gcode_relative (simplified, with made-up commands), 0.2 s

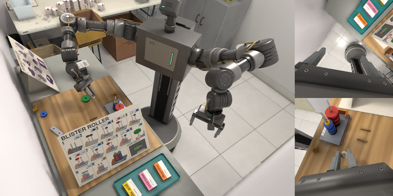R 479 -270 117, -4 57 -82, 100 7 0, 20. L 479 415 316, 0 0 -100, 0 -100 0, 110. Base. Camera 1083 397 1090, -60 -28 -75, -50 86 8

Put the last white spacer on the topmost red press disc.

T1 G91 G1 X-7.5 Y40.8 Z16.2 A0.0 B0.0 C0.0 S0.0
